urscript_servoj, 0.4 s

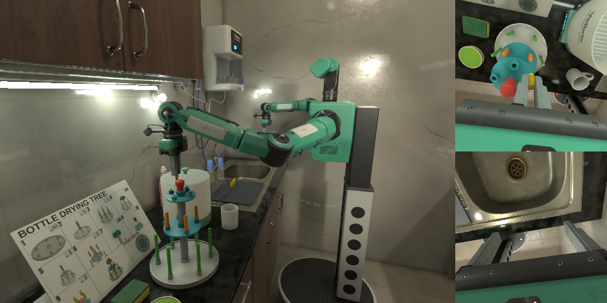R joints 125 79 -122 114 -83 89 -146, 477 -449 289, 0 0 -100, -1 -100 0, 110. L joints 74 67 -46 60 69 -112 -13, 574 710 341, 0 -1 -100, 0 -100 1, 10. Torso joints 756. Base. Camera 120 1424 609, 33 -91 -23, -94 -34 -2
servoj([2.1755, 1.3762, -2.1291, 1.9960, -1.4536, 1.5538, -2.5426]) # right
rq_move(0) # right
servoj([1.2931, 1.1672, -0.8009, 1.0458, 1.2104, -1.9510, -0.2286]) # left
rq_move(231) # left
set_torso([0.756])
set_base([0.000, 0.000, 0.0000])

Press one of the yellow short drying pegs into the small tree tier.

servoj([2.1775, 1.3772, -2.1279, 1.9973, -1.4524, 1.5567, -2.5420]) # right
servoj([1.3703, 1.1101, -0.8317, 0.8423, 1.1160, -1.9123, -0.3774]) # left
rq_move(255) # left
set_base([0.000, 0.000, -0.0002])
